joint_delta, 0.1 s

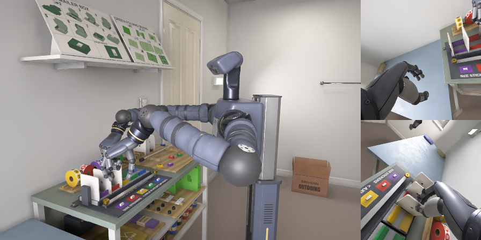R joints 88 24 -86 85 90 -56 -6, 582 19 128, 3 -1 -100, 41 91 0, 0, tips 15 38 125, 24 55 125, 7 53 125, -10 43 55, -22 42 51. L joints 68 78 -53 125 69 -79 45, 478 329 193, 0 0 -100, -100 0 0, 38, tips 15 -20 124, 24 -73 125, 6 -73 125, -10 -40 66, -22 -39 59. Torso joints 680. Base. Camera 300 1069 492, -2 -99 -16, -100 2 0

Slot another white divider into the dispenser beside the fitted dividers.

R489501496503490510502499t501512496i499495498m499494497r500500500l500500500 L500500500500500499501501t500501500i500500500m500500500r500500500l501500499 B500500500
